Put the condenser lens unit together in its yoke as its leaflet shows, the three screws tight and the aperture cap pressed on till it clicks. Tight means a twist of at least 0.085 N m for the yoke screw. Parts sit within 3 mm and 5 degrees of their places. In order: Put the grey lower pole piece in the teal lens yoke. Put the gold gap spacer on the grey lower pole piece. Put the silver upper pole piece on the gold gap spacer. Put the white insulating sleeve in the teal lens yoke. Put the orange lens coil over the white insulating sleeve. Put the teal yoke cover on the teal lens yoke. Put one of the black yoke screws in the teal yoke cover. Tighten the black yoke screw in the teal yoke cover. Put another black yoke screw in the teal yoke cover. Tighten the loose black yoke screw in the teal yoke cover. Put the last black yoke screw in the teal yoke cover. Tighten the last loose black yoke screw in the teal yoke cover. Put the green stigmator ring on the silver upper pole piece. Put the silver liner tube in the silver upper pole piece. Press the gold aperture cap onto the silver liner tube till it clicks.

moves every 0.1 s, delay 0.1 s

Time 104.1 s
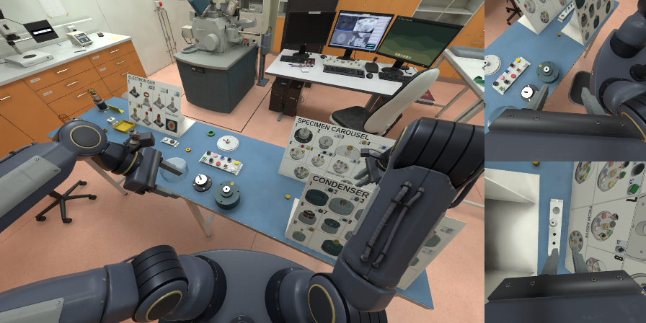C551 R618650342486599509521494598026e577550294 L455605314557581512517502401066e399556233

R489515490497484492500 L490489511502483495500
R489517491497484492500 L490491515504482495500
R490520491497486493500 L491493518504483496500e502502491
R492523493497490495500 L491494522504483496500
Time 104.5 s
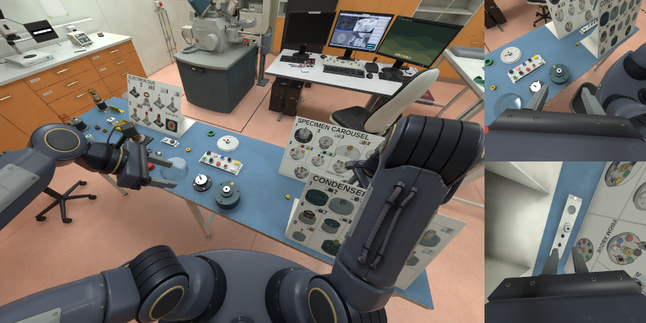C551 R613657338496600502497498600026e572549294 L450601320558576529543502410066e401557226

R495526496499495497500 L492496526504483495500
R498526497500498499500 L492498529505482495500
R499516498 L493500533505482496500
L493501535504482496500
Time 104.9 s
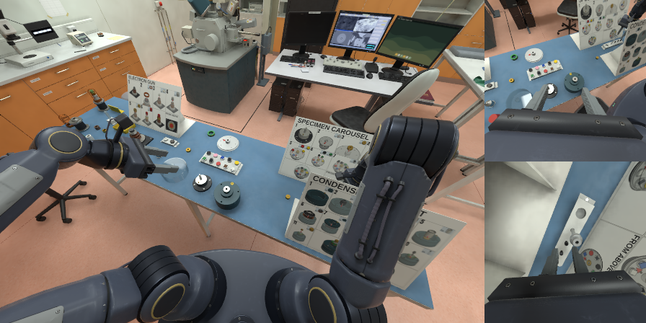C551 R611668336500600500489500599026e571553299 L447600332553570548565504424066e403555226

L493502536504482496500e509486517
R500499499 L493502537505482496500e509486519
L494502537505482496500e512485522
L493502536505483496500
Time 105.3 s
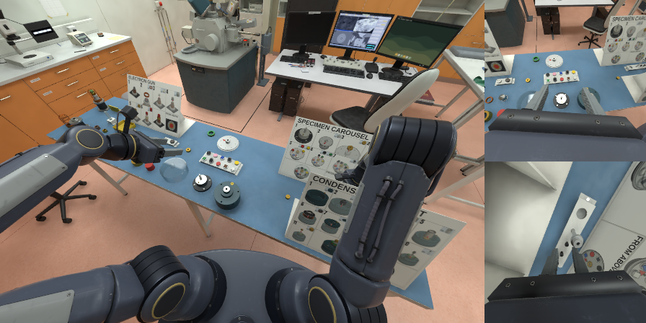C551 R611669336500600500489500599026e572553300 L444601348542564565583503444066e408549233

L493502533505484496500
L494502527504486497500
L497501515502491498500
hold
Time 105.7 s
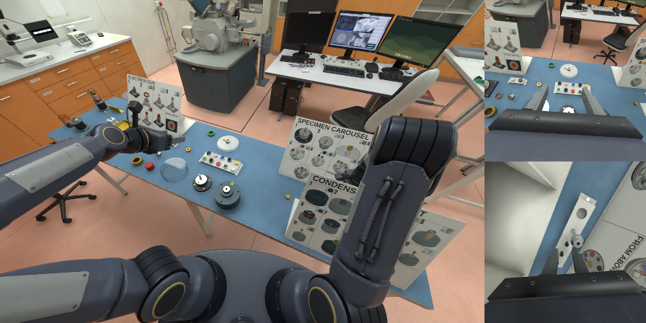C551 R611669336500600500489500599026e571553299 L441602362529558576593500464066e414543243

L500499499
hold
hold
hold
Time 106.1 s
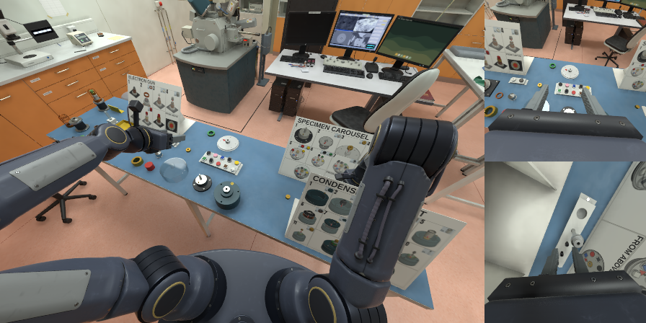C551 R611669336500600500489500599026e572553299 L441602362529558577594500465066e415542244

hold
R501500499 L501499498
L502499498
R501500500
L500500499
hold
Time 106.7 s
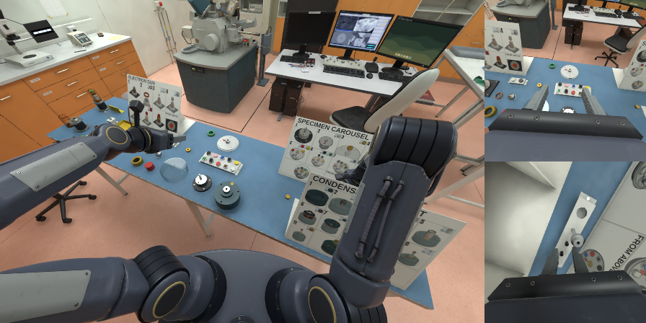C551 R611669336500600500489500599026e572553300 L441602362529558577594500465066e415542244

hold
R499509499
R497518500
R498521500
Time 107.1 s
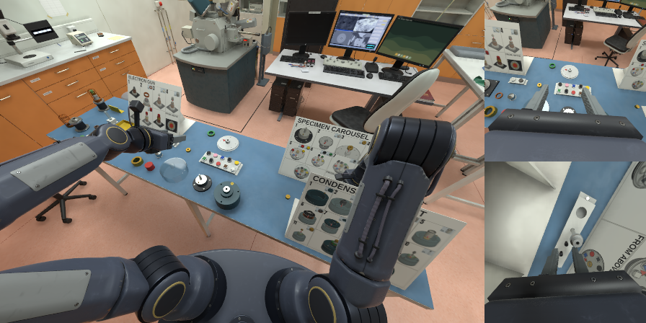C551 R611670337500600500489500599026e572554301 L441602362529558577594500465066e415542244

R499518500
R500511500
hold
hold
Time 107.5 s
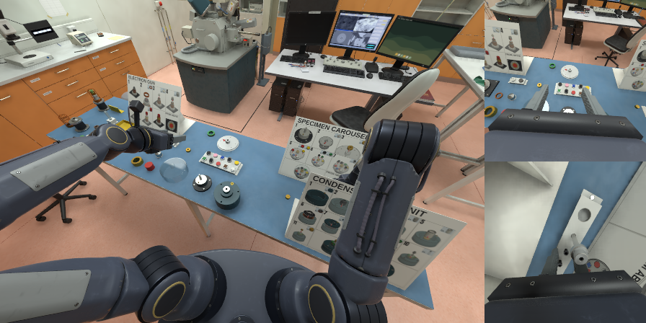C551 R611678337500600500489500599026e574558304 L441602362529558577594500465066e415542244

hold
R500500499500500500474
hold
R500499499
hold
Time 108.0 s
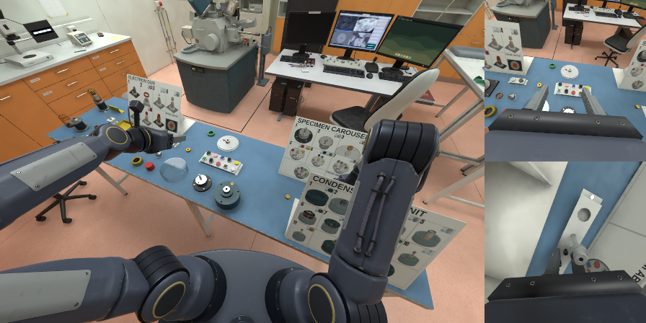C551 R611678337500600500489500599012e574558305 L441602362529558577594500465066e415542244

hold
hold
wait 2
R500488499 L487499497500496500500
R500475499 L472499496500492500500
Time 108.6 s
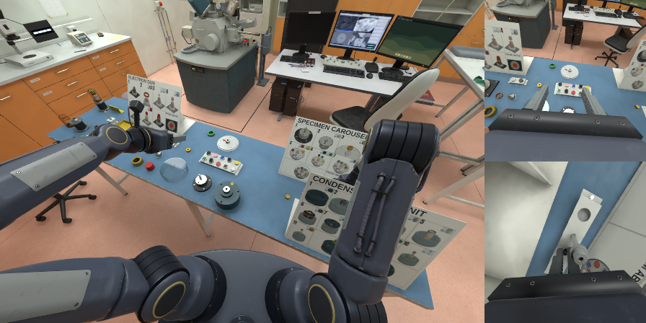C551 R611678337500600500489500599008e574558304 L441602362528558577594500465066e415542244

R499467499 L459499494500488500500
R498463499 L451499494500485500500
R496459499499497500500 L449499494501485500500
R493454500499495500500e486480477 L448499494501485500500
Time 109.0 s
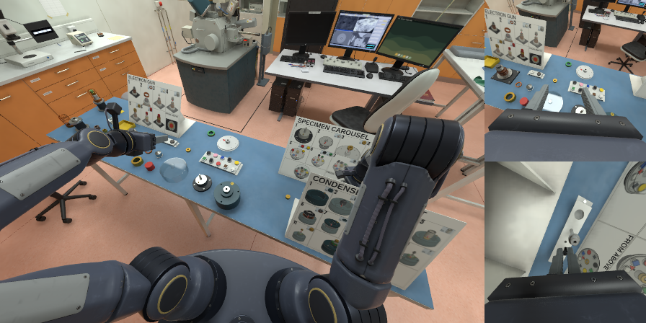C551 R610663337500600500489500599008e571551298 L422602360513558581599500484066e417542239

R490450500500493500500e487480474 L447500493500485500500
R489448501500492500500 L447500493500484500500
R489446501500491500500 L447499492500484501500e506496503
R489446500500491500500 L449499492500485501500e505497506
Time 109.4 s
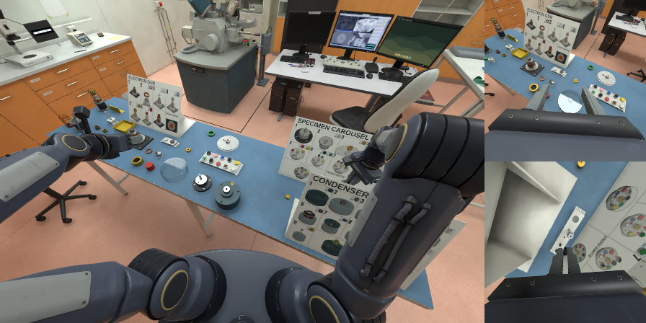C551 R606641338500600500478500597008e566542286 L399602358494557582600500507066e419541238

R487449500499491500500 L457500494500487500500e504496508
R484448501499491500500 L466500495500489500500
R477454502500490500500 L482499497
R469460503500488500500 L494499498500498500500
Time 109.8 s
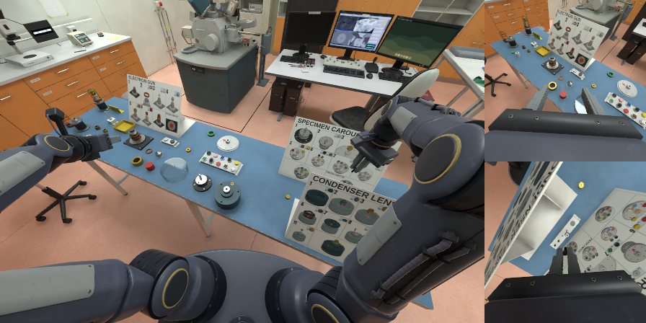C551 R599618338500600500465500593008e565537273 L382602356480557580597500524066e421540241

R458472504500487500500
R450486505500488500500
R448501506499489501500
R449512505499490501500
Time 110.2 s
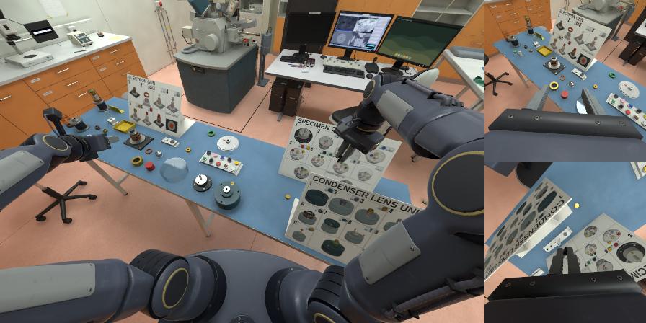C551 R580609341500600500448500585008e563534266 L382602356480557579597500525066e421540241

R450518505500491500500
R450520505501492500500e479501507
R451521505501492501500e477502509
R452521505500492501500
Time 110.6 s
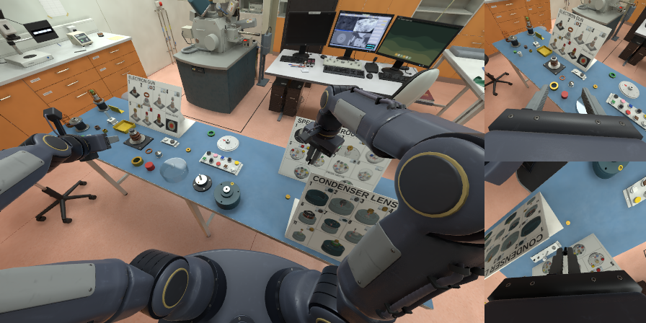C551 R558617343501600500437500578008e555535268 L382602356480557579597500525066e421540241

R452521504500492500500
R452521505501492500500
R451521505501492501500
R452521504500492501500
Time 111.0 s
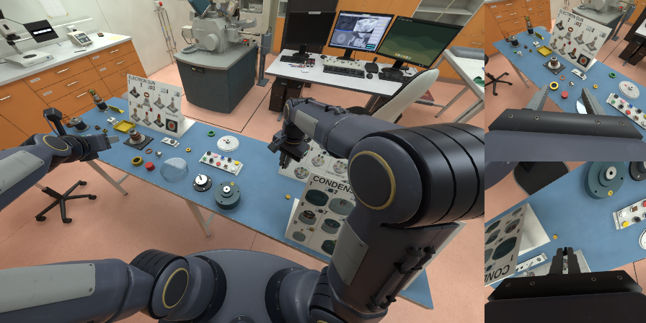C551 R537627346501600500428500569008e545537273 L382602356480557579597500525066e421540241

R453521504500492501500
R452521505500492500500
R451521505500492500500
R451521505501492501500
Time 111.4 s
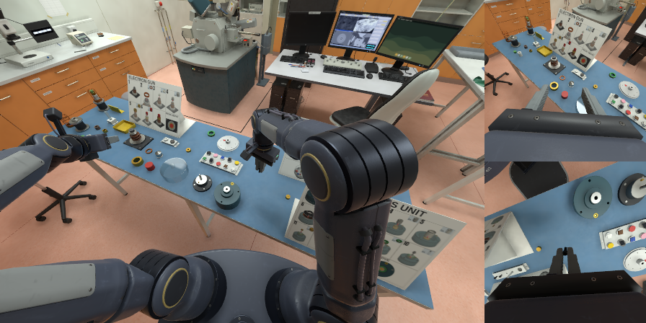C551 R516636348501600499420501560008e533541280 L382602356480557579597500525066e421540241

R452521505501492501500e470518512 L501499498
R453521504500492501500
R452521504500492501500
R454521505501492501500
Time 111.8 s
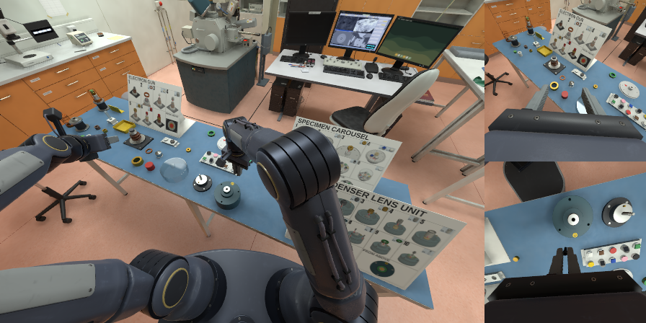C551 R494646351500600499413501550008e520549285 L382602355480557579597500525066e421540241

R458526505501493500500
R468529503500494500500
R481530501
R494526500501499501500
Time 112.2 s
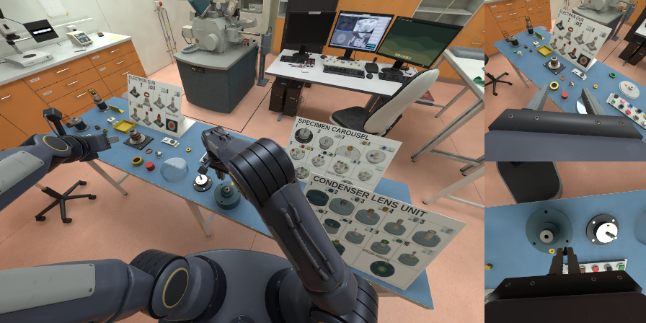C551 R477658352501600499409501541008e510560291 L382603355480557579597500525066e422540241

R500516499
hold
hold
hold
hold
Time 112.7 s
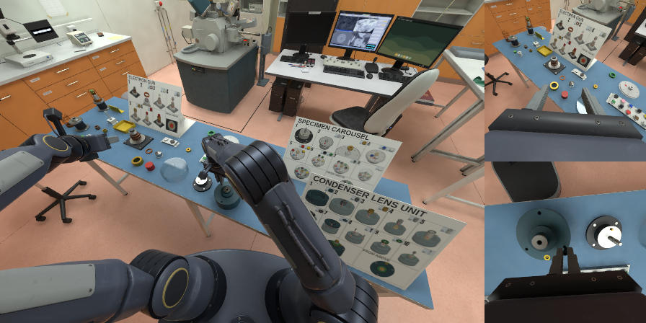C551 R476664353500600500409500541008e507564293 L382602355480557579597500525066e421540241

hold
L502498499
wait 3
R502499499
R504501499
R504503499
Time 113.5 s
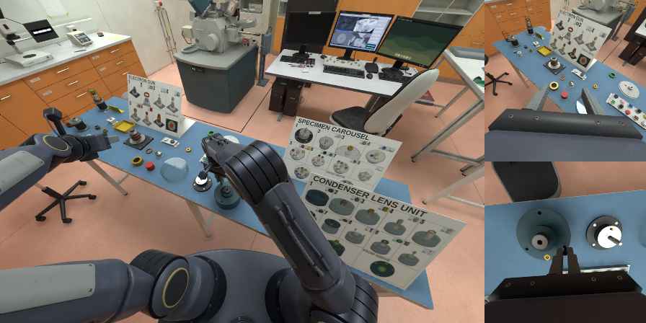C551 R477664353500600500409500541008e507564293 L382602355480557579597500525066e422540241

R503504499
R501504499
R501504499
R501504499
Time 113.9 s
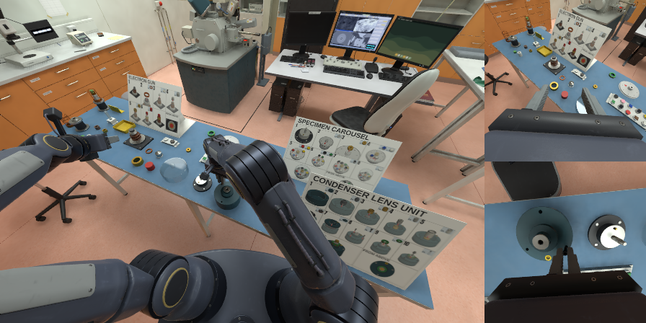C551 R477665353500600500409500541008e507564294 L382602355480557579597500525066e422540241

R501505499
R501506499
R501505499
R501504499
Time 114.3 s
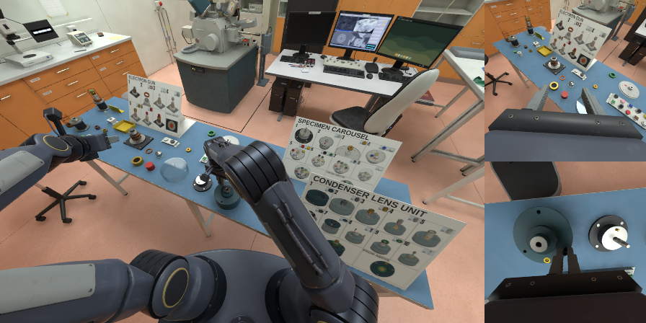C551 R477668353500600500409500541008e507565295 L382602355480557579597500525066e422540241

R501504499
R502504499
hold
R501499499
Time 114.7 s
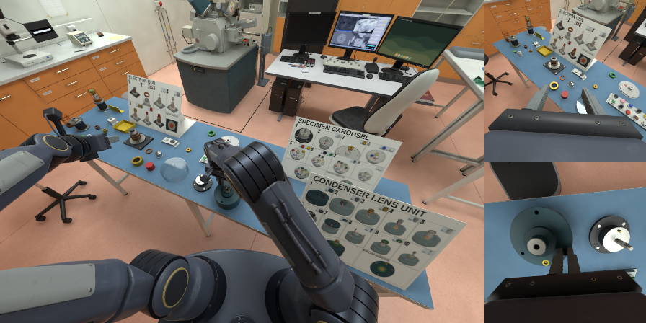C551 R477670353500600500409500541008e507566295 L382602355480557579597500525066e422540241

R502499499
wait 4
R502499499500500500514
R503499499500500500509
hold
hold
hold
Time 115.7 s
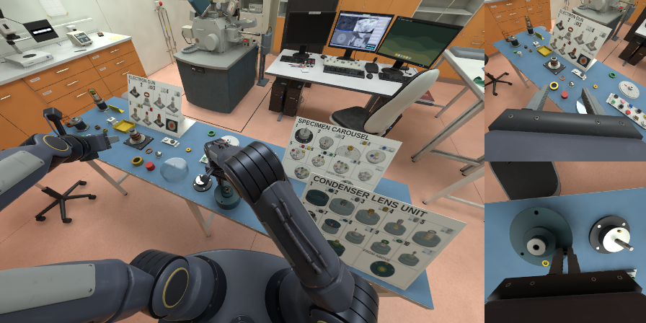C551 R477670353499600500409500541008e507566295 L382602355480557579597500525066e422540241

hold
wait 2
R501500498
R501501498
R501502499
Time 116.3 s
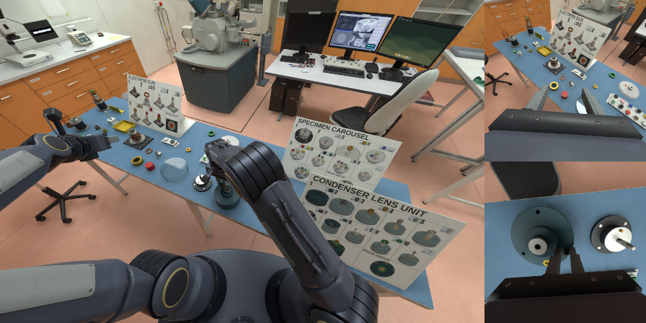C551 R478670353500600500409500541017e507566295 L382602355480557579597500525066e422540241

hold
R501499499
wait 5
R498497499500500499500
R497495499500497499500
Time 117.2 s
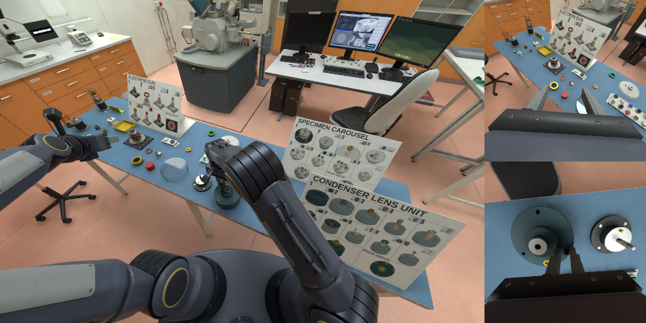C551 R478670353500600500409500541017e507566295 L382602355480557579597500525066e422540241

R498496499500479500500
R500498499500461501500
R502500500500453500500
R501500499500451500500
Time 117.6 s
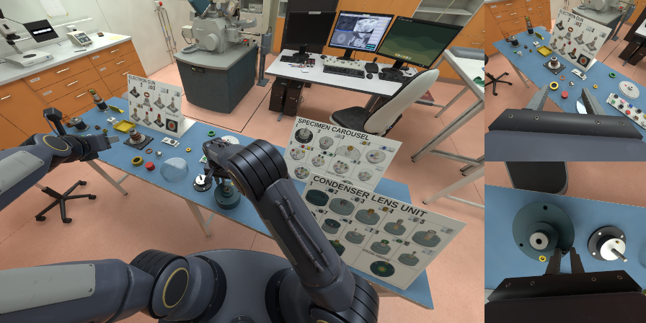C551 R477669353500600500401500512017e509565297 L382602355480557579597500525066e422540241

R500499499500451500500
R501499499500451500500
R501499499500451500500
R501499499500452500500
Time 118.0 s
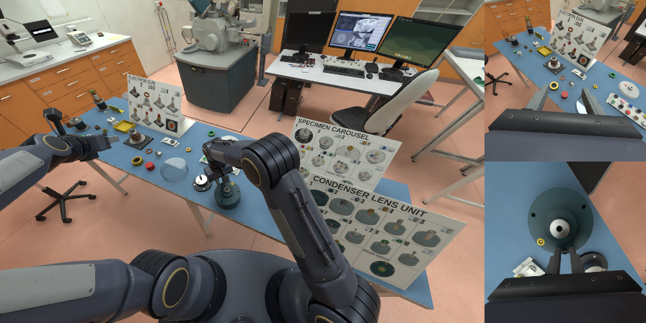C551 R477669353500600500420500440017e515565301 L382602355480557579597500525066e422540241

R501499499500451500500
R501499499500451500500
R501499499500451500500e510503508
R501499498499451500500
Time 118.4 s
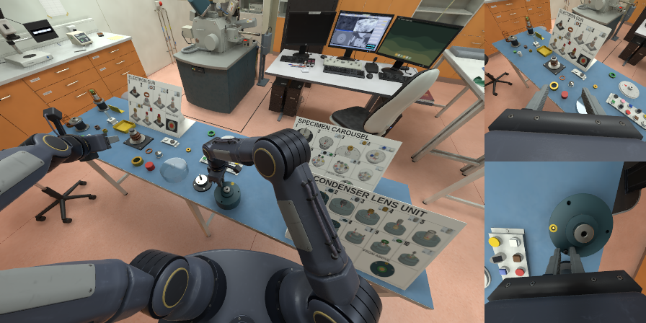C551 R477669353500600500481500402017e522566306 L382602355480557579597500525066e421540241

R501499498500451500500
R501500499500451500500
R501500499500450500500
R501500499500451500500
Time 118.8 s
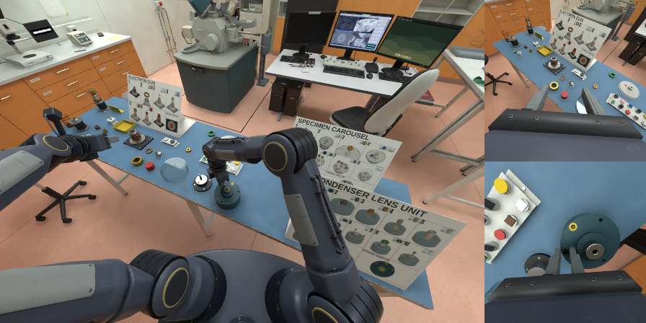C551 R477669352501600500553500415017e527567310 L382602355480557579597500525066e421540241

R501499499500451500500
R501499499500450500500
R501499499500450501500
R500499499499455501500
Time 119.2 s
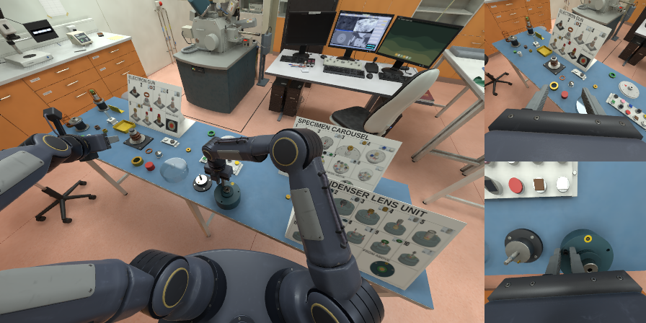C551 R477669353501600500597499474017e532570314 L382602355480557579597500525066e421540241

R501499499500472500500
R501500499
R500499499500499500500
R500499499500500500483
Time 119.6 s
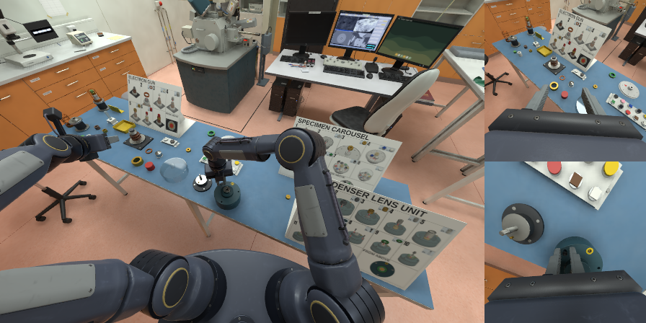C551 R477669353500600500598500517017e535572316 L382602355480557579597500525066e421540241

hold
hold
hold
hold
